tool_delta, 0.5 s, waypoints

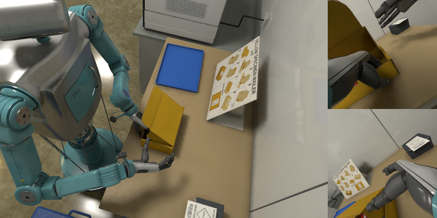R 46 838 350, 44 16 89, 85 24 -46, 96, tips 15 -12 123, 21 106 124, 4 106 125. L -21 962 463, 8 96 -26, -95 15 28, 22, tips 15 -28 125, 21 -66 126, 4 -64 124. Base. Camera 1843, 6 84 54, 100 -7 0

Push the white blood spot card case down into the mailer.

R500501500500500500500t500500500i500500500m500500500 L496501508498500500505t500500500i500500500m500491505
